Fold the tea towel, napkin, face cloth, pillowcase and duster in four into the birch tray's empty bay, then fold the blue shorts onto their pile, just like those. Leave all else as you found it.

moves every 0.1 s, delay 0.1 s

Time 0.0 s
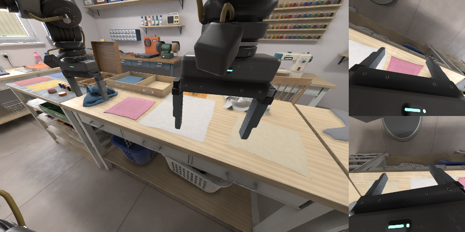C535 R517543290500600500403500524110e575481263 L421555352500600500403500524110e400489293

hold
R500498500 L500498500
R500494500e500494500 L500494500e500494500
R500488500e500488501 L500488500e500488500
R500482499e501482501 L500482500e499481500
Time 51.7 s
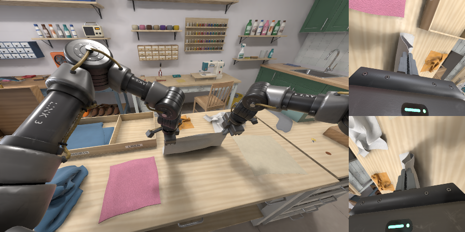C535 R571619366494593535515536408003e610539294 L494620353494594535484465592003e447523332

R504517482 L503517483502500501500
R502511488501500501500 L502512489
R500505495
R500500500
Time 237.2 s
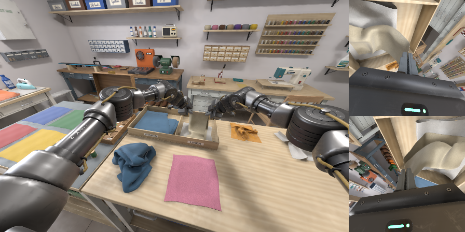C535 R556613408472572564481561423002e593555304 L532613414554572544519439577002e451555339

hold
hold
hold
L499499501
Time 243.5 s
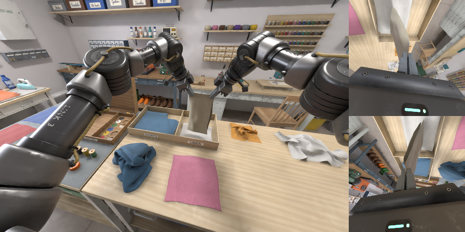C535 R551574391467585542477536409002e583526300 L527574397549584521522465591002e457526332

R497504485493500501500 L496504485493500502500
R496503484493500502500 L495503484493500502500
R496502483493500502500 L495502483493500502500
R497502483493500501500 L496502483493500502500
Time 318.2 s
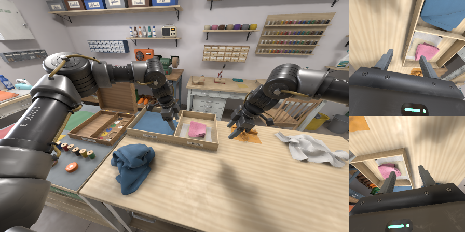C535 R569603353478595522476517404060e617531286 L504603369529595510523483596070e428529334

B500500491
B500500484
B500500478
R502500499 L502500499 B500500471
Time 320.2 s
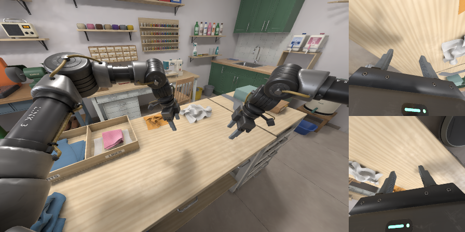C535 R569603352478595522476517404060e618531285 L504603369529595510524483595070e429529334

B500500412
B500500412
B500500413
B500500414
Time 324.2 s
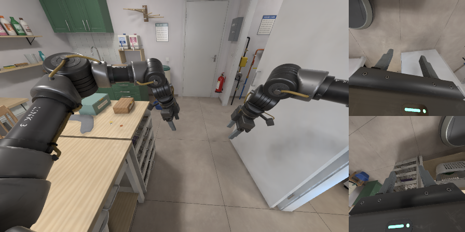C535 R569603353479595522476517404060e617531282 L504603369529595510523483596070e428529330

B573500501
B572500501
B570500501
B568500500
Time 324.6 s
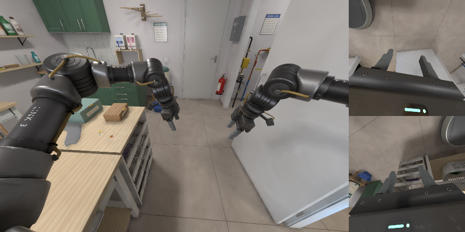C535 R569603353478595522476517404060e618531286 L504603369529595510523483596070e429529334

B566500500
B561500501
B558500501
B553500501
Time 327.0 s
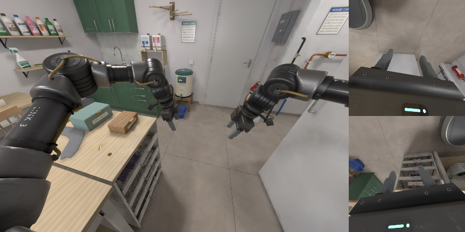C535 R568603353478595522476517404060e619531284 L503603369529595510523483596070e431529336

R499499500 B500500569
R498499500 B500500571
B500500576
B500500578
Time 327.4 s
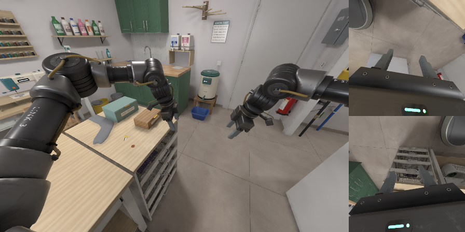C535 R568603353478595522476517404060e619531283 L503603369529595510523483596070e432529336

B500500582
L499499499 B500500584
B500500587
B500500587
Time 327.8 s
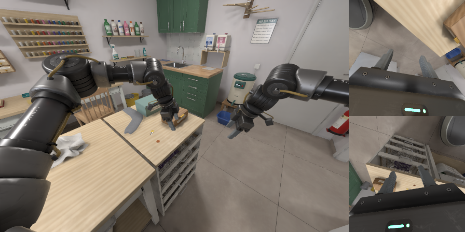C535 R568603353478595522476517404060e617531286 L503603369529595510523483596070e428529334

B500500589
B500500588
B500500588
B500500589
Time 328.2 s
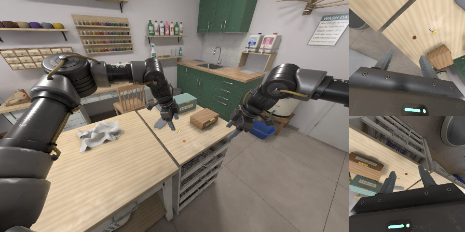C535 R568603353479595522476517404060e620531282 L503603369529595510523483596070e432529336

B500500588
B500500586
B500500584
B500500581
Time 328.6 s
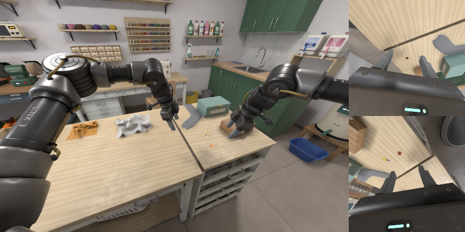C535 R568603353479595522476517404060e617531286 L503603369529595510523483596070e428529334

B500500578
B500500575
L500500500 B500500571
B500500568
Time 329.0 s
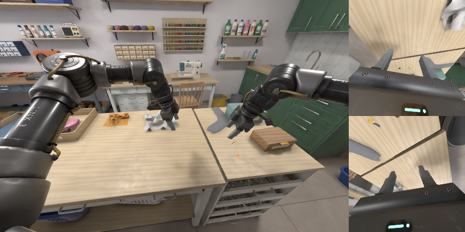C535 R568603353479595522476517404060e617531286 L503603369529595510523483596070e428529334

B500500563
B500500558
L501499499 B500500553
R501500499 B500500547
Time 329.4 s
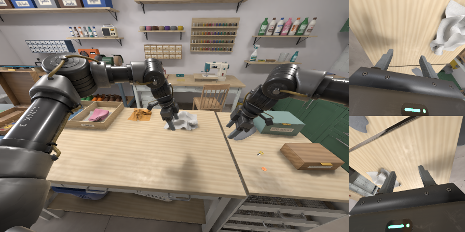C535 R568603353479595522476517404060e619531284 L503603369529595510523483596070e431529335

B500500541
L502500500 B500500536
B500500530
B500500523
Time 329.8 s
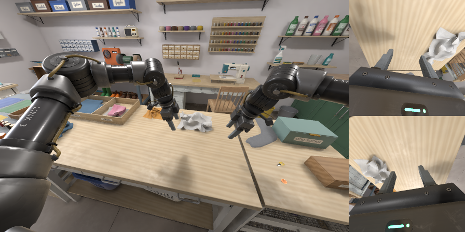C535 R568603353479595522476517404060e618531286 L504603369529595510523483596070e429529334

R501500499 B500500516
R502500499 L501500499 B500500510
hold
hold
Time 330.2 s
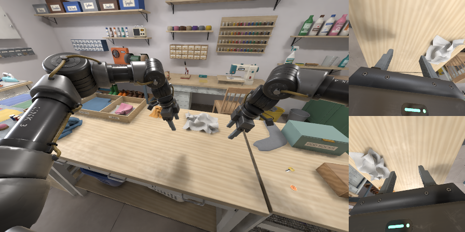C535 R569603353479595522476517404060e618531286 L504603369529595510523483596070e429529334

hold
hold
hold
B501500500
B510500499
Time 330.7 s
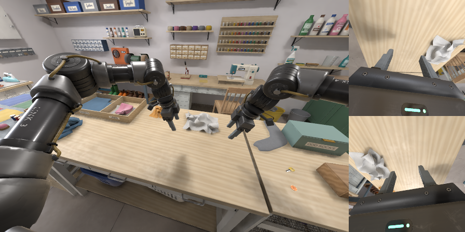C535 R569603353479595522476517404060e618531286 L504603369529595510523483596070e429529334

B525500498
B540500496
B549500495
B551500495
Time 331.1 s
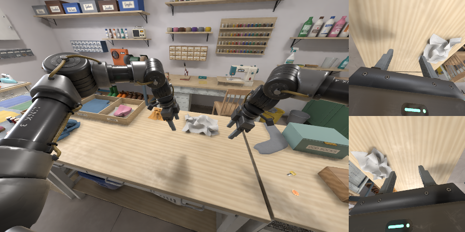C534 R569602353479595523476518404060e618531288 L504602369529595510523482596070e429529336

B546500495
B535500496
B519500497
hold
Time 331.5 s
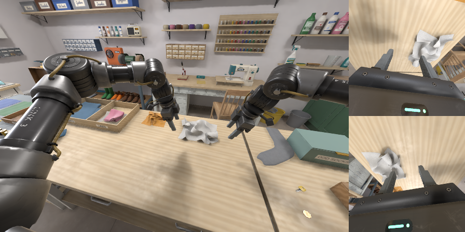C535 R569603352478595522476516404060e617531284 L503603368529595509523484596070e428529333

hold
hold
hold
hold
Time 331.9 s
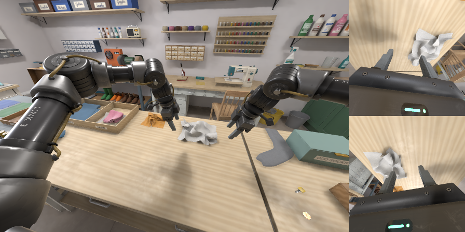C535 R569602353479595523476517404060e618531287 L504602369529595510524483596070e429529335

hold
hold
hold
R498511506502501498488 L502511505503500501486
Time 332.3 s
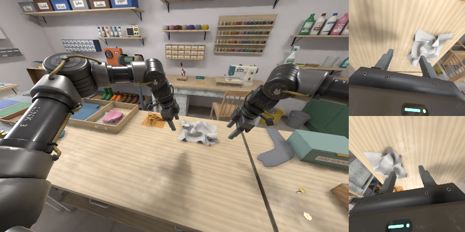C535 R569603353478595522476517404060e618531286 L504603369529595509523483596070e428529334

R497524516504501495476 L505524512506499503472
R497533522505501494500 L507533517507499504500
R496531522505501493464 L507532518507499503460
R496530520505502494500 L507531516507499503472
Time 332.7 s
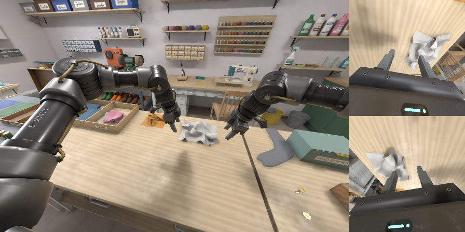C535 R568610358484595526476522405045e615535290 L505610372526595516523478595056e432533336

R496529519505502494482 L506529514508498503472
R496530519506502494500 L506530514508498503500
R497530519505501493488 L507530515508499503486
R496531520505501493500e479516513 L507531516507499503500e519515503
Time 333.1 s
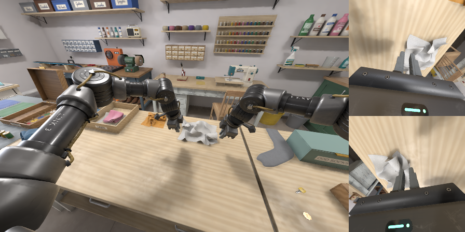C535 R567622366492594533476530408013e608542296 L508622379522594526522470593014e439540338

R496530520505501494500e478516513 L506530516507499503500e519515502
R498527516504501496500 L505527514505499502500
R501525513 L504526511
R504524512 L503524511
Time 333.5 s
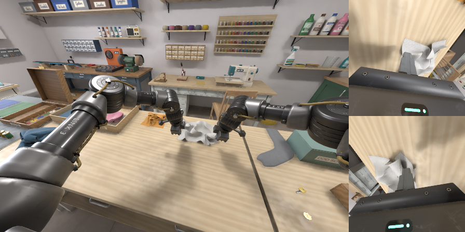C535 R565634373500592538478537410000e600549301 L511634385518592534523463590000e446547339

R503525512 L503525511
R503524512 L503525512
R502523511 L502523511
R502517508 L502516508
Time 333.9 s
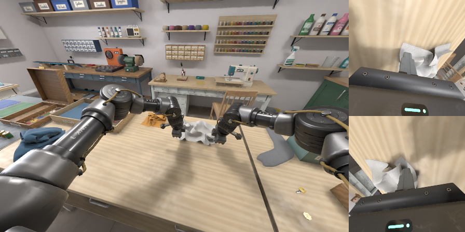C535 R567644378501592538478538410000e596557303 L512644389517592534523462590000e450555339

R502509505 L501509505
R501505503 L501504504
R500503503 L501504503
R500502502
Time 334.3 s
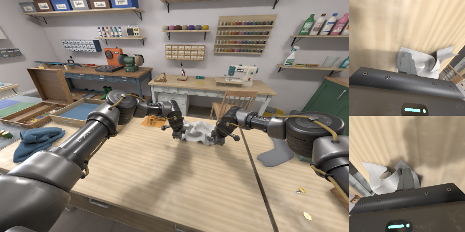C535 R568650381501592539478538410000e594561304 L512649392518592534523462590000e453560339

R500501501
hold
hold
hold
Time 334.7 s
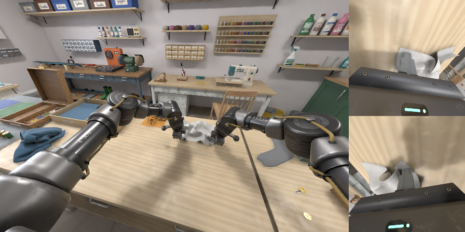C535 R568650381501592539478538410000e594561304 L513650393518592534523462590000e453560339

hold
hold
L500500501
L500500501
hold
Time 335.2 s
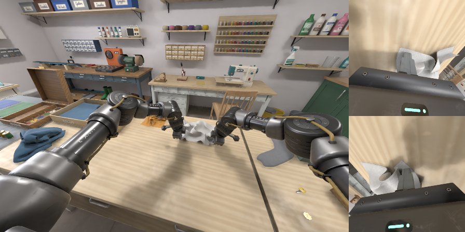C535 R568650381501592539478538410000e594561304 L513650393518592534523462590000e453560339

hold
R500501500 L500501500
R500502500 L500502500
L500503500
R500502500 L500502500
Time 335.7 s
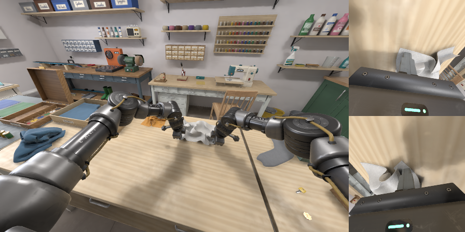C535 R568651381501592539478538410000e594562304 L513651393518592534523462590000e453561339

R500502500 L500502500
R500503500 L500503500
hold
hold
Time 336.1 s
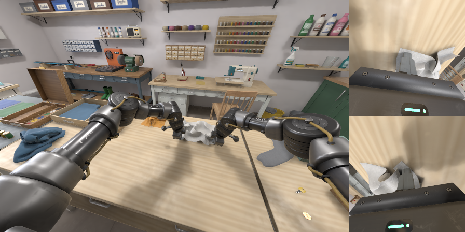C535 R568651382501592539478538410000e594562305 L513651393518592535523462590000e453561340

R500503500495502496500 L500503499497499504500
R500503499492504492500 L499503498496497508500
R501502493492503493500 L495503495495498508500
R502502486494501497500 L490502491496499505500
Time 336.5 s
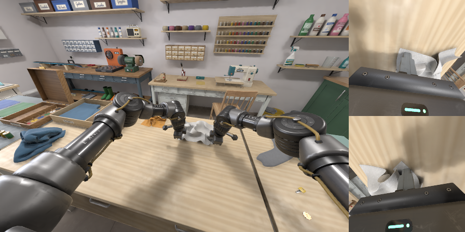C535 R568651381508594533477534409000e587562307 L513651393511594532523466591000e457561339

R504502481495500500500 L488502488496499502500
R504502481496500501500 L488502487496499501500
R505502481496500502500 L488502487496500502500
R505502481496500502500 L487502487496500502500
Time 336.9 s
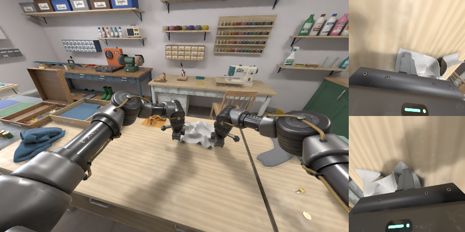C535 R569651375508596527477529407000e589561306 L508651389508596528523471593000e456560339

R504502481496500501500e512494496 L488502487496500502500
R504502481496500501500 L487502487496500502500
R502502480496500501500 L488502485496500501500e490494501
R500502480497500501500 L490502484497500501500
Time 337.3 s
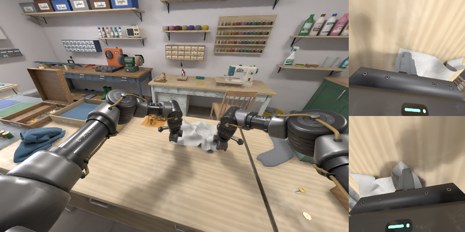C535 R570651367506597523476524406000e595559304 L504651384506597523524476594000e452558340

R499502479497500501500 L491502482497500501500
R499502479497500500500 L491502482497500501500
R498502479497500500500 L491502482497500501500
R498502479 L491502482497500501500
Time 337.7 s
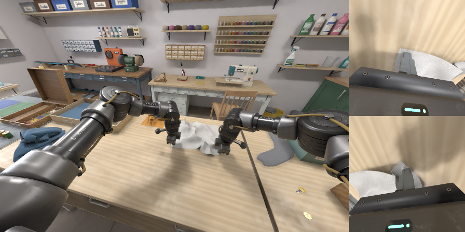C535 R569651358505598519476520405000e600557302 L500651376505598519524480595000e447555340

R498502479497500501500 L491502482
R499502479 L491502482498500501500
R499502479497500501500 L491502482497500501500
R499502479497499500500e509497496 L491502481
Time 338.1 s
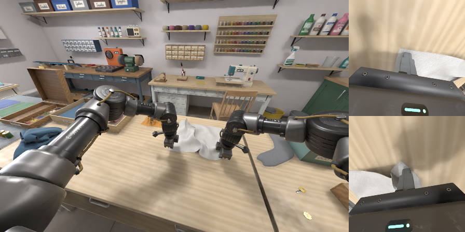C535 R569651350504598517476517405000e605557300 L497651369504599517524483595000e442555340

R498502479497500500500e506495497 L491502481497500500500
R498502480498500500500 L491502483
R499502486 L494502489498500501500
L497502495
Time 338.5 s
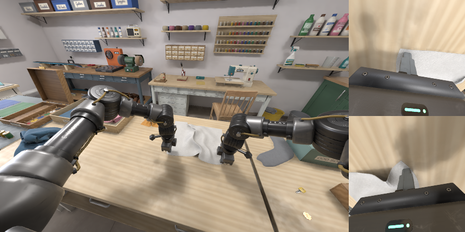C535 R568651344504599515476515404000e607556299 L494652363504599515524485596000e439555341

hold
hold
R501502493498504501500 L496502493498500500500
R501502485497509501500 L491502487497500500500
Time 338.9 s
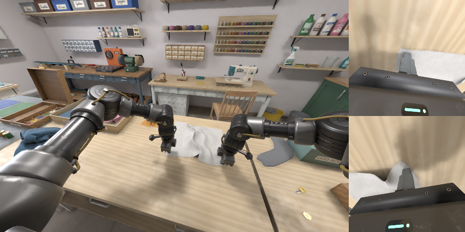C535 R568652343504599514475515404000e608556299 L493652363503599514524486596000e439555340

R501502480496512501500 L488502483497500501500
R501502480497513501500 L488502482497500501500
R501502480497513501500 L488502483497500501500
R502502480497513501500 L488502483496500501500
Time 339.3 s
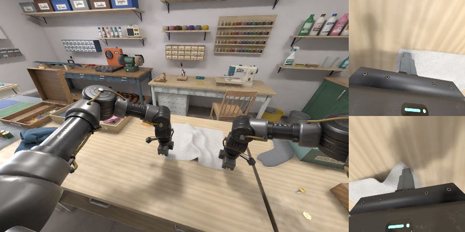C535 R568652335504599509458510410000e611557297 L489652356503599510524490596000e434555340

R502502480496513501500 L488502483496500501500
R502502480496513501500 L488502483496500501500e492497499
R500502479497511502500 L490502482497500501500
R498502479498510502500 L492502481498500501500
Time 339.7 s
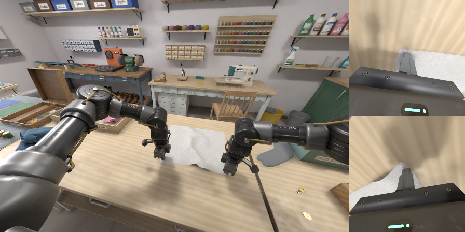C535 R569652328503600505445506417000e613558296 L485652350502600506525494597000e431554340

R497502478498509501500 L494502481498500501500
R496502478498509501500e503496498 L494502481498500501500
R496502478498509501500e501489499 L494502481497500501500
R496502478498509501500 L493502481
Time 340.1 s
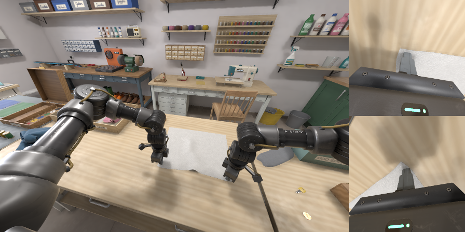C535 R567652320502600503435503424000e615559294 L482652343501600503524497597000e429554340

R496502477498509501500 L493502481498500500500
R497502479498508501500 L494502482498500500500
R498502486498506501500 L496502488
hold
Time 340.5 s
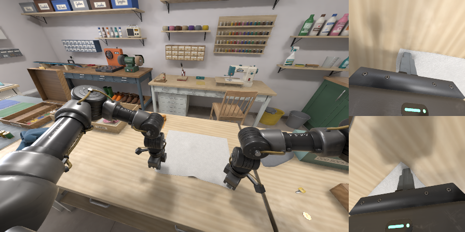C535 R566652312501600501426501432000e617557293 L480652336501600501524499597000e427554340

hold
hold
R498502490 L497502490
R496502481 L495502481
